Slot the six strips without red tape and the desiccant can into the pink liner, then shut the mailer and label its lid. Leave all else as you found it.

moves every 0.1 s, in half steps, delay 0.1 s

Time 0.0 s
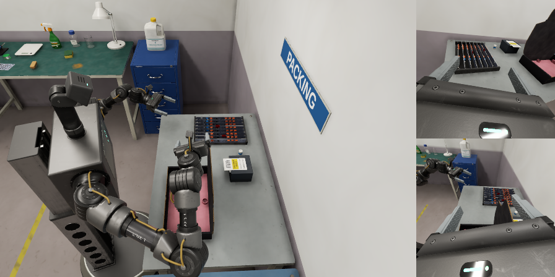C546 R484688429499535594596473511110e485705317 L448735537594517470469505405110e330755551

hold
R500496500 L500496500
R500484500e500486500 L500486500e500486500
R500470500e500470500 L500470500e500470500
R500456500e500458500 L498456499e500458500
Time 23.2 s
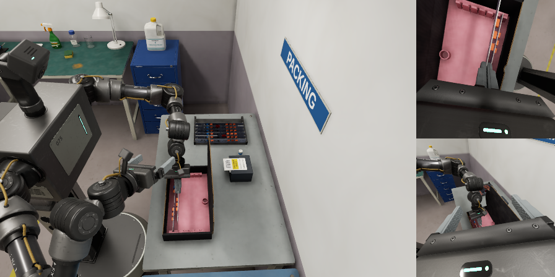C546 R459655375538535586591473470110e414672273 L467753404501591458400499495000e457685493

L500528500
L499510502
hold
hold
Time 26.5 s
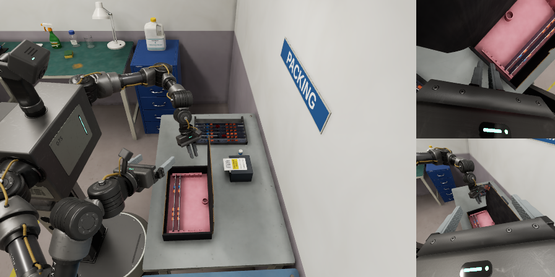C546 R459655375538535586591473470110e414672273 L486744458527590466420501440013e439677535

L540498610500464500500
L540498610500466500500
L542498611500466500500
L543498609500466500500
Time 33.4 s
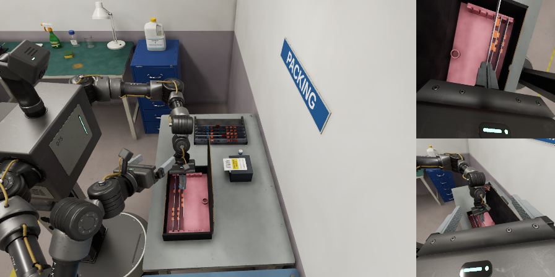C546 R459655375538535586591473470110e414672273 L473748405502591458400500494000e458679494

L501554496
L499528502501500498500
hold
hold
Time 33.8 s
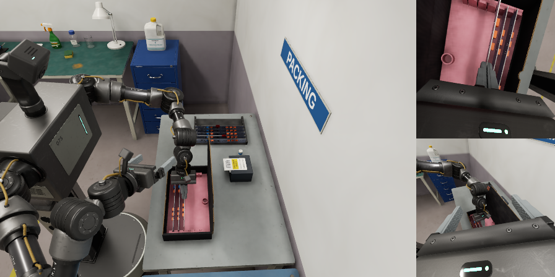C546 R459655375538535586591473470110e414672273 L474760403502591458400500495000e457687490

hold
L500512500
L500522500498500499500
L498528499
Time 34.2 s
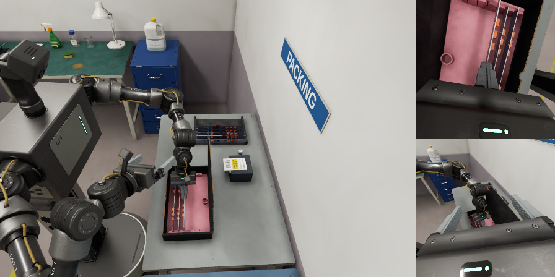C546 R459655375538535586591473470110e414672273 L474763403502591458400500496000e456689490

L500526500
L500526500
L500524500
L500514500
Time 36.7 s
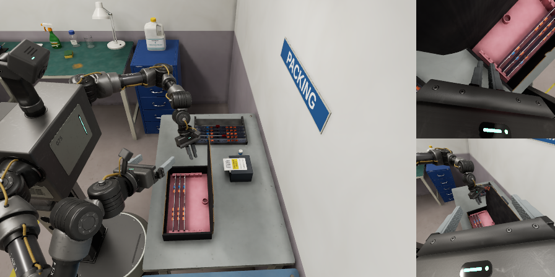C546 R459655375538534586591473470110e414672273 L485743455528590466422501438013e440677534

L543502609500462500500
L546502606501462503500
L549502605501462503500e472486532
L551502606500462500500e477484525
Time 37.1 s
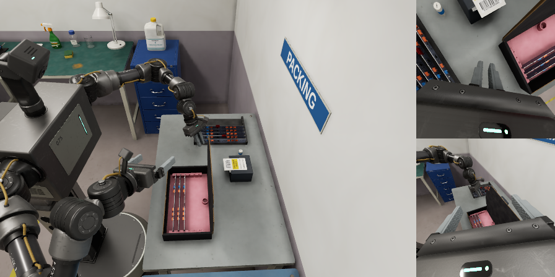C546 R459655375538535586591473470110e414672273 L494744475534590473439500421013e434676541

L551506606500462500500e479492522
L551506604500462500500
L553510600502460501500
L555512601502460501500
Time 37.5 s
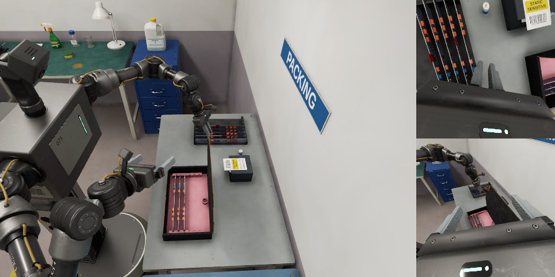C546 R459655375538535586591473470110e414672273 L505745497540590483463499407013e430674545

L554520599502462501500
L552530598502462501500
L546548585502466501500
L539560571500472500500
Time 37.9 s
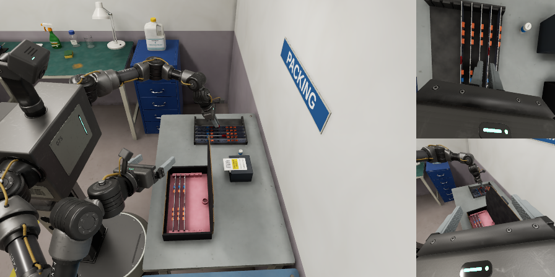C546 R459655375538535586591473470110e414672273 L516750517542591495490500401013e431675544

L525558544500482500500
L512546520503490499500
L503526503
hold
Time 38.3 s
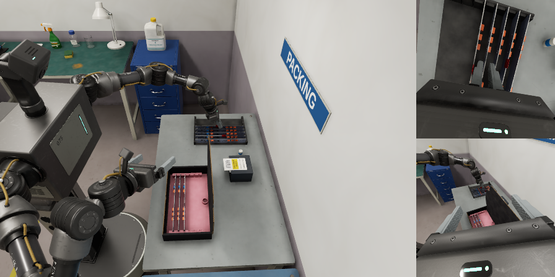C546 R459655375538535586591473470110e414672273 L521761525542591501502500400013e434681540

L500500500500500500500
hold
hold
L501516498
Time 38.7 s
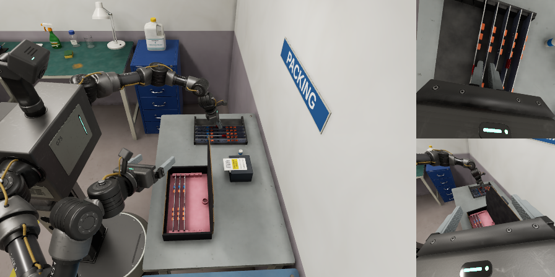C546 R459655375538535586591473470110e414672273 L521761526542591501502500400013e434681539

L499532497
L498540499
L500536500
L501520498
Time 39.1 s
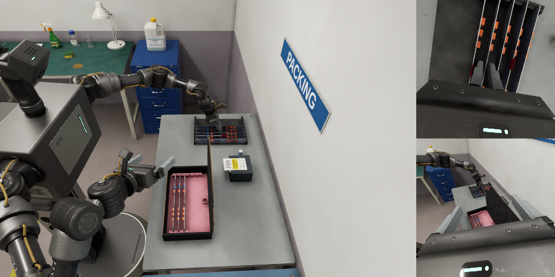C546 R459655375538535586591473470110e414672273 L521767525542591501502500400013e435684538

hold
hold
L499500502500500500487
L499500502
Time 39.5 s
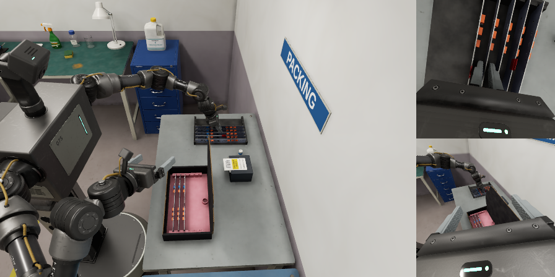C546 R459655375538535586591473470110e414672273 L521769525542591501502500400010e435686537

hold
hold
hold
hold
L501478498
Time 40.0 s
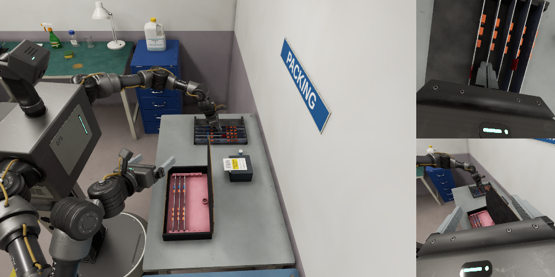C546 R459655375538535586591473470110e414672273 L521769525542591501502500400000e435686537

L499456497
L497432497
L491424494498504499500
L470420484500512500500
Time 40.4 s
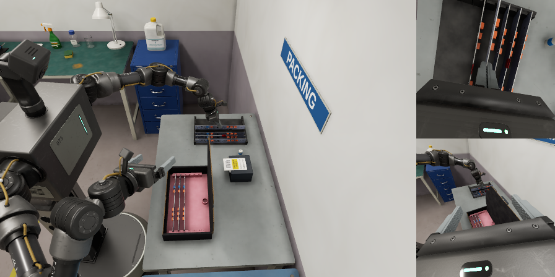C546 R459655375538535586591473470110e414672273 L521759525542591501501500400000e434682539

L445426470500520500500
L424440457500528500500
L410458450499532502500
L404470443499536504500
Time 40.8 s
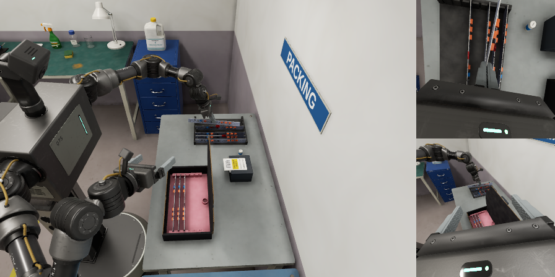C546 R459655375538535586591473470110e414672273 L506745517542591493483500401000e424674550

L404480438499538504500e457482533
L401488435499538502500e459484529
L402494433499538502500
L403498430499540502500
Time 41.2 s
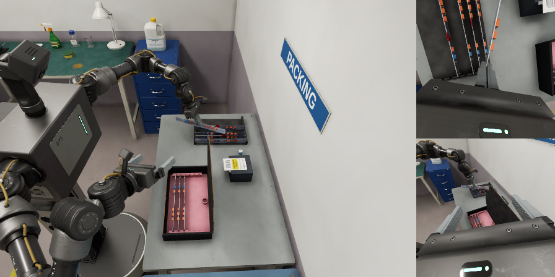C546 R459655375538535586591473470110e414672273 L488741506538591484461500408000e417671556

L409502425499540504500
L419506416499538504500
L432506405499538502500
L456502394499538502500
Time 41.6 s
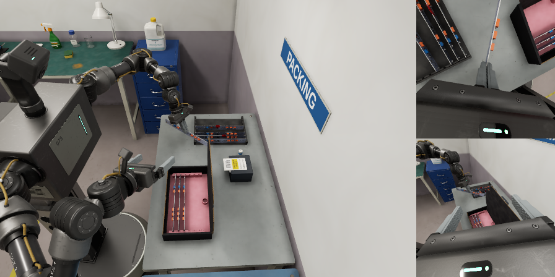C546 R459655375538535586591473470110e414672273 L470742490531591474437500422000e414671558

L478496386499536502500
L500490386499532502500
L511486386499532502500e586500429
L516482388498530499500e583492421
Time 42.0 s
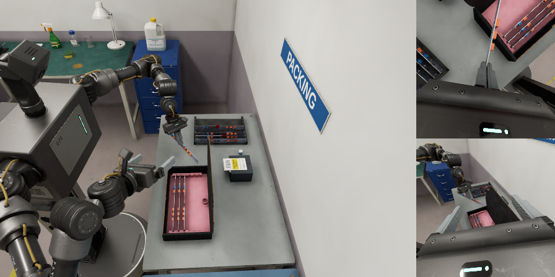C546 R459655375538535586591473470110e414672273 L466740467523592467420499440000e427674548

L520478390498530499500
L520480390498530499500
L522482390498528499500
L524488391498528499500
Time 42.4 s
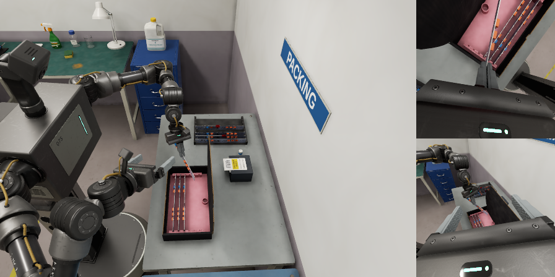C546 R459655375538535586591473470110e414672273 L471736441515591462408499461000e446673526

L526494390499530497500
L525506392499530497500
L525520394499528497500
L522542406498526499500
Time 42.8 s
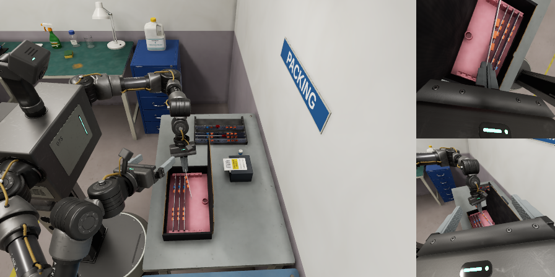C546 R459655375538535586591473470110e414672273 L475737421508591459402499480000e454673510

L520562417498522499500
L515582439498516499500
L511590461499510497500
L505578483
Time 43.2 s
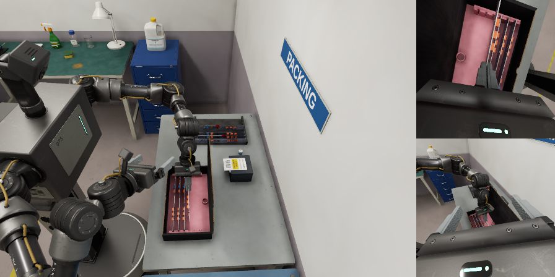C546 R459655375538535586591473470110e414672273 L479750405502591458400499494000e458680493

L501556496501502498500
L499528502
L499510502
hold
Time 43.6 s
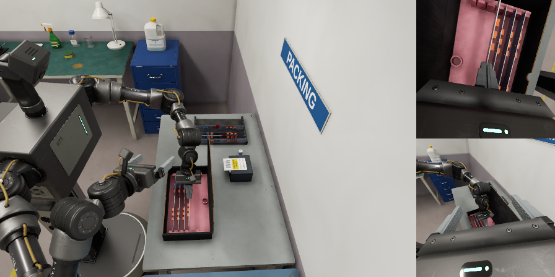C546 R459655375538535586591473470110e414672273 L479760403502591458400500496000e457687489

hold
L499510502
L499522502500498500500
L499528502
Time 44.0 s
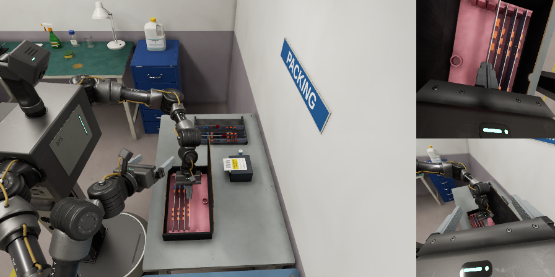C546 R459655375538535586591473470110e414672273 L479762403502591458400500496000e457687489

L500526500
L500524500
L500522500
L500514500
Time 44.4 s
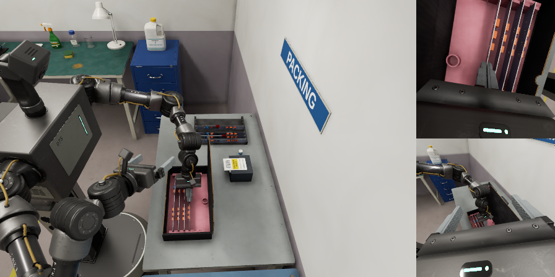C546 R459655375538535586591473470110e414672273 L479767403502591458400500495000e456691488

hold
hold
L500500500498500499513
hold
hold
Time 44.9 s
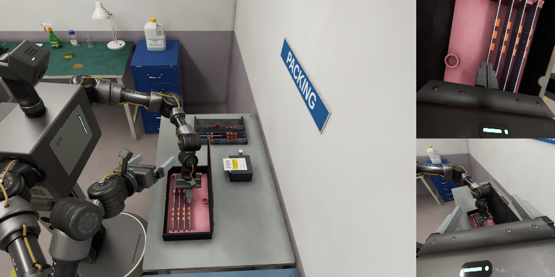C546 R459655375538535586591473470110e414672273 L480768403502591458400501495002e456692488

hold
L500496500
L500478500
L499456502
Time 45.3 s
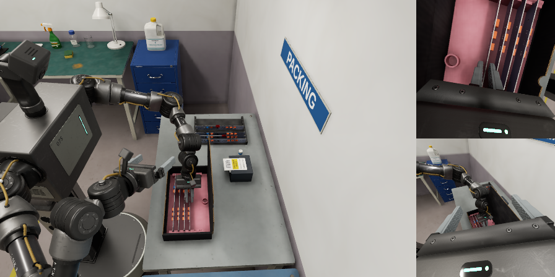C546 R459655375538535586591473470110e414672273 L479768403502590457400500495013e456692488

L499432514500494500500
L501420530500488500500
L503424559500480500500
L502440582498470499500
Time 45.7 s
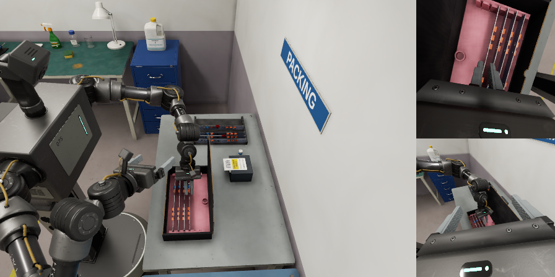C546 R459655375538534586591473470110e414672273 L480754408505590458401501490013e457685493

L502458600498464499500
L504468605499462497500
L507478608501462498500
L508484606500462500500e460482585
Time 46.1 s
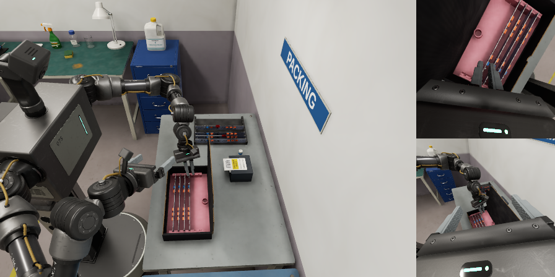C546 R459655375538535586591473470110e414672273 L481745431519590460408502461013e450680517

L513488608500462500500e456480584
L519490611498462499500
L528496608500462500500
L540500606499464502500
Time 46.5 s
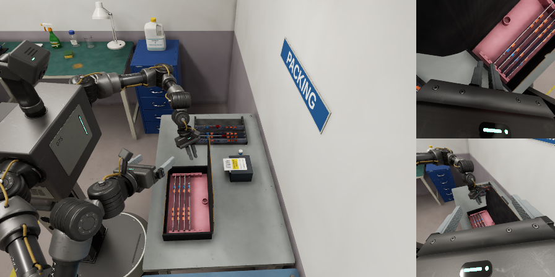C546 R459655375538534586591473470110e414672273 L484743451528589465420502440013e443677530

L550502603499462502500
L553502600501462503500
L552504596501462503500
L553504594499462502500
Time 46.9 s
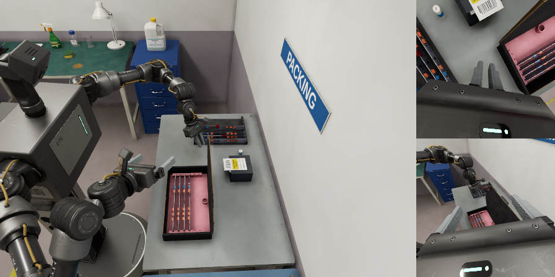C546 R459655375538535586591473470110e414672273 L495743472535590474439501421013e436676539

L552506596500462500500
L551508593500462500500
L550512591502462501500
L552514591502460501500
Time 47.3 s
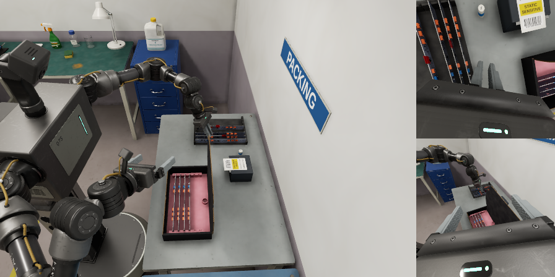C546 R459655375538535586591473470110e414672273 L506745492540590484463500407013e432676543

L552522591500460500500
L551532589500462500500
L543550582502466501500
L537560569502470501500
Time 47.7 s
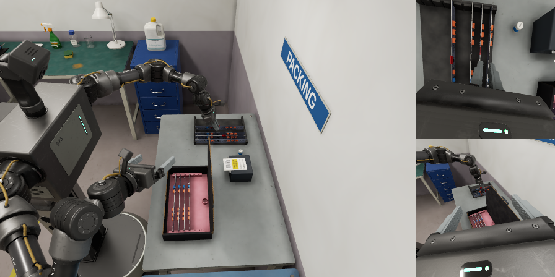C546 R459655375538535586591473470110e414672273 L517750511542591495490499401013e433677542

L524560544500482500500e512520481
L512546518501492498500
L503526503
hold
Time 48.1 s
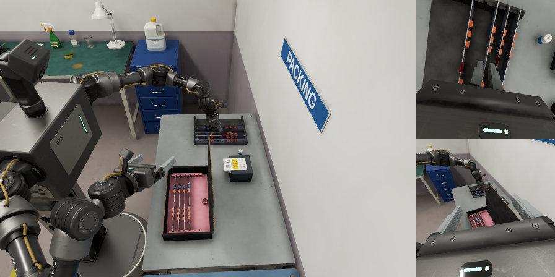C546 R459655375538535586591473470110e414672273 L521762519542591500502500400013e436682538

hold
hold
L500516500
L500532500
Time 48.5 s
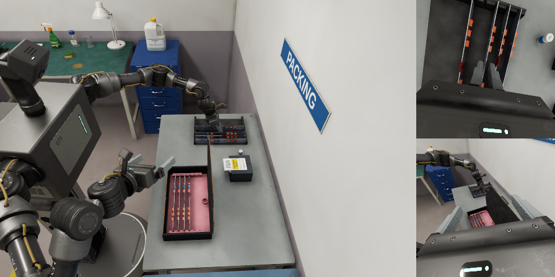C546 R459655375538535586591473470110e414672273 L521762519542591500502500400013e436682538

L498538499
L498534499
L501520498
hold
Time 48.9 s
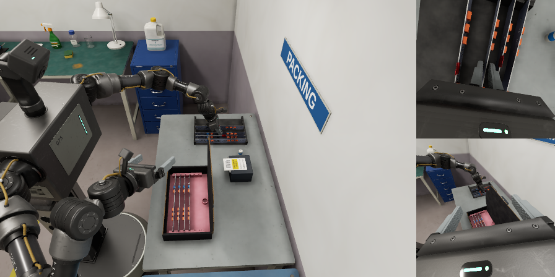C546 R459655375538535586591473470110e414672273 L521769518542591500501500400013e436685536

hold
L498500499500500500487
hold
hold
hold
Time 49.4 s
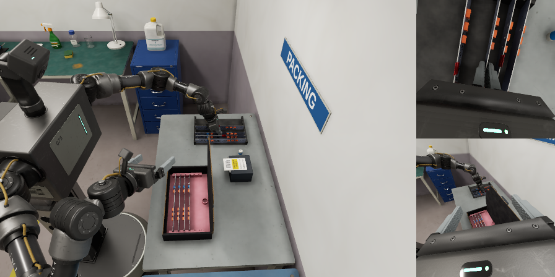C546 R459655375538535586591473470110e414672273 L521769518542591501502500400001e436686536

hold
L500498500
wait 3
L500478500
L500456500
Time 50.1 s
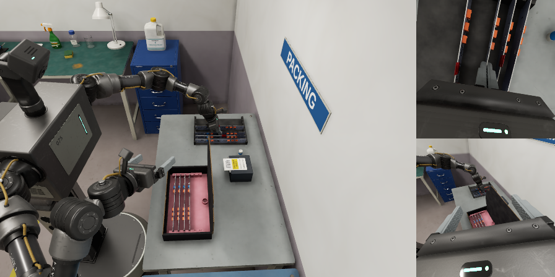C546 R459655375538535586591473470110e414672273 L521769518542591500502500400000e436686536

L498434499
L491424494500502500500
L470420484500512500500
L446426472502522501500
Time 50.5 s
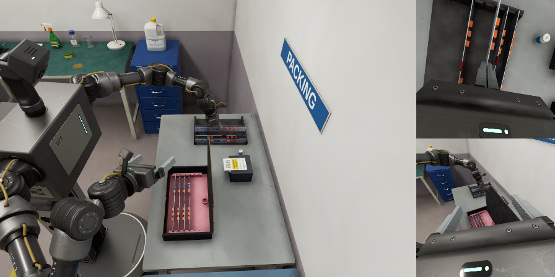C546 R459655375538535586591473470110e414672273 L520757518543591500501500400000e435680539

L424440464502528501500
L411454454499534502500
L402468448499536502500
L400478448501536503500
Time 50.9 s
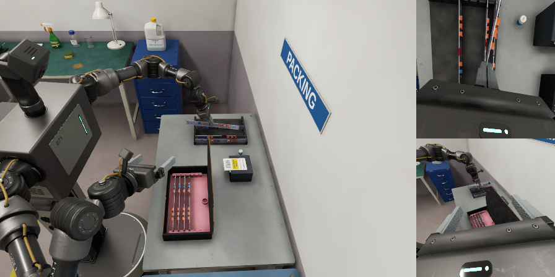C546 R459655375538535586591473470110e414672273 L506744511542591493482501402000e426674549

L396488446501536503500
L398492443499536502500
L401498440501534503500
L403502436501532503500
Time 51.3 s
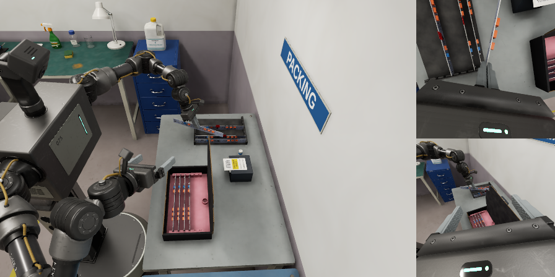C546 R459655375538535586591473470110e414672273 L485741500539591484458502409000e417672555

L413506425500532500500e501498498
L425506412500534500500
L447502400499536502500
L468498391499536502500
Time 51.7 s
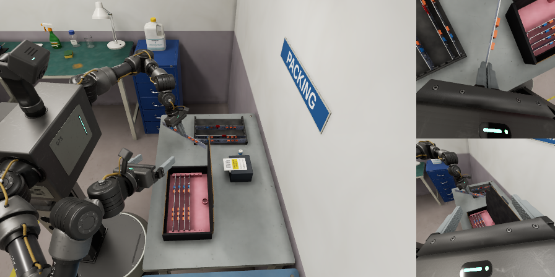C546 R459655375538535586591473470110e414672273 L467741485534591477438503421000e417672556

L492492385500536500500
L508488387500534500500
L518484389500532500500e583486421
L526484390500532500500e578476417
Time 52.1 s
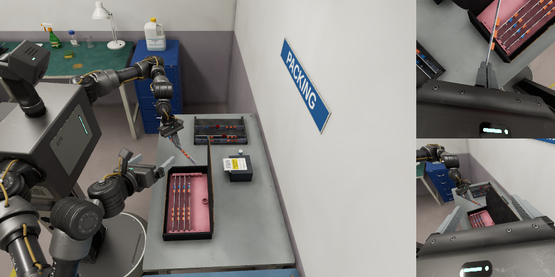C546 R459655375538535586591473470110e414672273 L464740462527591469420503440000e433675543

L532484392499532497500e568482415
L536488394499532497500
L539492397498532499500
L543496397498532499500
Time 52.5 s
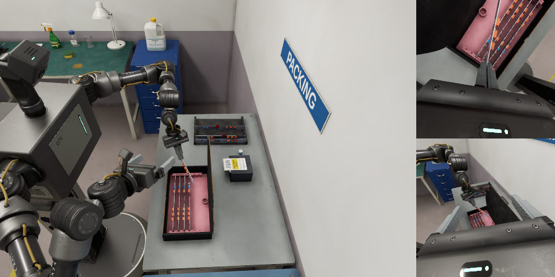C546 R459655375538535586591473470110e414672273 L470737437519591463407504462000e450671520

L544508399499530497500
L543520401499528497500
L540540408499526497500
L538558420499524497500
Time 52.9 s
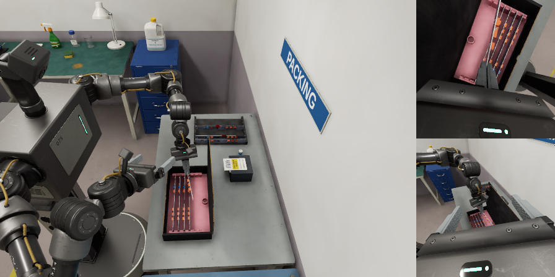C546 R459655375538535586591473470110e414672273 L479739416511591459402504483000e457674500

L530578441501518498500
L520588461500512500500
L510576480
L504554495499502497500
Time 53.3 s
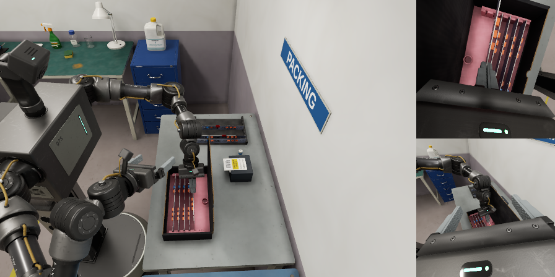C546 R459655375538535586591473470110e414672273 L484753404506591458400504495000e458681490

L501528503
L499510502
hold
hold
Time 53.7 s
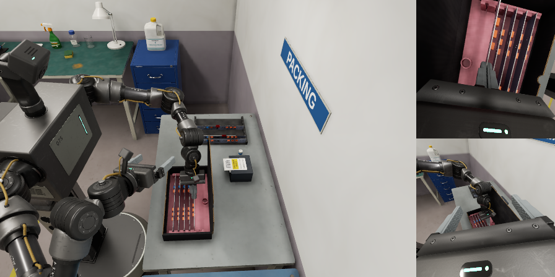C546 R459655375538535586591473470110e414672273 L485760403507590458400505496000e458685488

L499512502
L499522502
L499528502
L502526501500498500500
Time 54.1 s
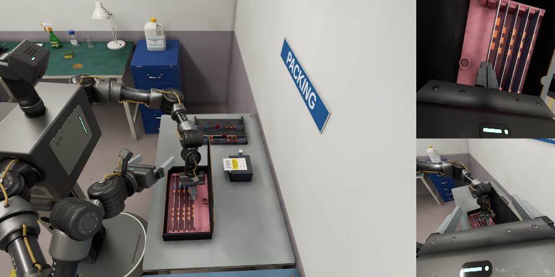C546 R459655375538535586591473470110e414672273 L485763404507590458400505496000e457687488

L499526502
L498524499
L500514500
hold
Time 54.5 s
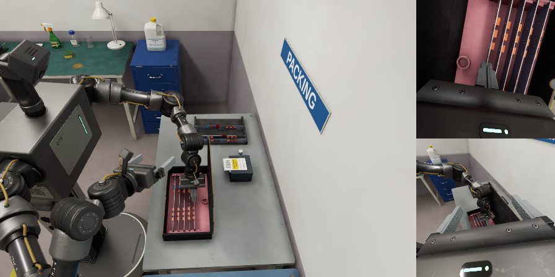C546 R459655375538535586591473470110e414672273 L485768404507590458400505495000e456690487

L497500501500500500500
hold
L500500500500500500513
hold
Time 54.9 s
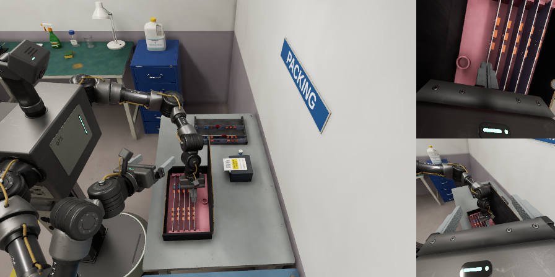C546 R459655375538535586591473470110e414672273 L485769404507591458400505495000e456690487

hold
hold
L500496500
L498478499
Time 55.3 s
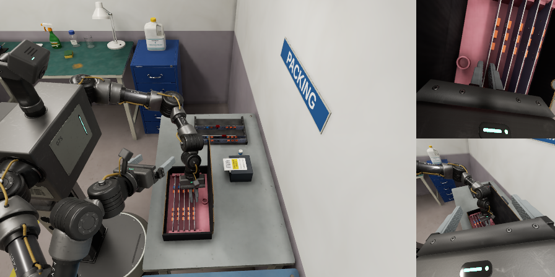C546 R459655375538535586591473470110e414672273 L485769404507591458400505495013e456690487

L497456503
L495434513500496500500
L493424529499488502500
L491424555499478502500
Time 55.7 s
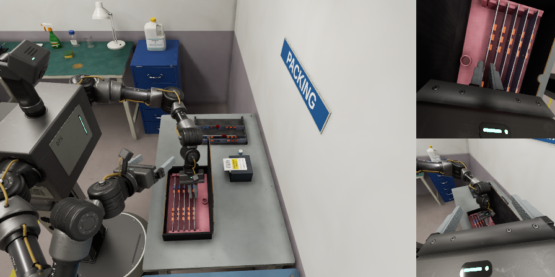C546 R459655375538534586591473470110e414672273 L484759405508591458400505493013e457686489

L488438579499468502500
L489456593499464502500
L490470595499462502500
L494478597499462502500
